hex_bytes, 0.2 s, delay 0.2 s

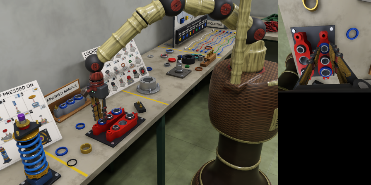R -215 722 1093, 0 100 0, -81 0 59, 30. Base. Camera 799, -2 48 88, 100 5 0

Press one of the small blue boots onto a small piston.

7FA7FA84F800800800C56800800800
